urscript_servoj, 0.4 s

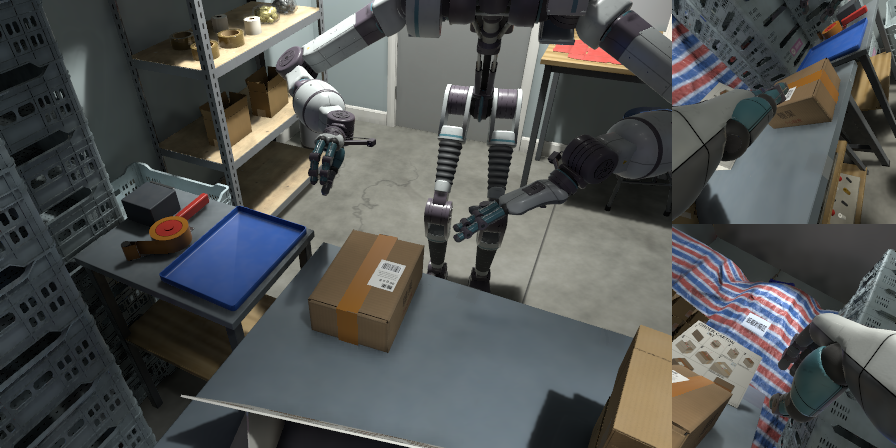R joints 22 61 -18 126 136 38 -84, 691 -335 223, 85 3 -53, 53 2 85, 40, tips 21 28 153, 30 88 155, 6 88 154. L joints 79 52 -63 109 72 -42 -12, 725 107 145, 21 -15 -97, -49 84 -24, 36, tips 73 -128 92, 38 -178 119, 7 -190 126. Torso joints 451. Base. Camera 1673 35 913, -74 -26 -62, -29 96 -5
servoj([0.3795, 1.0685, -0.3177, 2.2044, 2.3711, 0.6629, -1.4652]) # right
rq_move(169) # right
set_thumb([0.021, 0.028, 0.153]) # right
set_index([0.030, 0.088, 0.155]) # right
set_middle([0.006, 0.088, 0.154]) # right
servoj([1.3794, 0.9092, -1.1074, 1.8941, 1.2484, -0.7313, -0.2144]) # left
rq_move(178) # left
set_thumb([0.073, -0.128, 0.092]) # left
set_index([0.038, -0.178, 0.119]) # left
set_middle([0.007, -0.190, 0.126]) # left
set_torso([0.451])
set_base([0.000, 0.000, 0.0000])

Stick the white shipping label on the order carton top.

servoj([0.3806, 1.0683, -0.3200, 2.2076, 2.3727, 0.6696, -1.4706]) # right
set_thumb([0.022, 0.028, 0.153]) # right
set_index([0.029, 0.088, 0.155]) # right
servoj([1.3483, 0.9622, -1.0882, 1.9611, 1.1823, -0.7173, -0.1067]) # left
rq_move(180) # left
set_middle([0.007, -0.189, 0.126]) # left
set_base([0.000, 0.000, -0.0001])
